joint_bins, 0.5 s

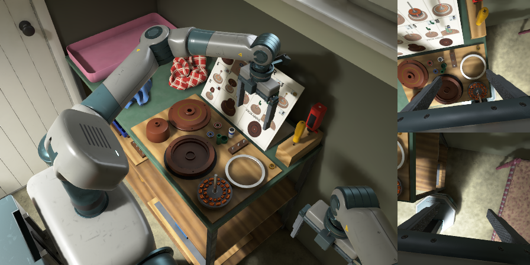R joints -30 125 35 127 -65 72 -127, 448 -337 245, 0 0 -100, 0 -100 0, 128. L joints 101 23 -83 87 -80 102 -117, 638 93 273, 0 0 -100, -4 -100 0, 121. Torso joints 662. Base. Camera 27 -390 1075, 40 51 -76, 79 -62 0

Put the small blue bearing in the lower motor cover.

128 128 128 128 128 128 128 255 109 166 117 161 112 110 74 83 128 128 128 128
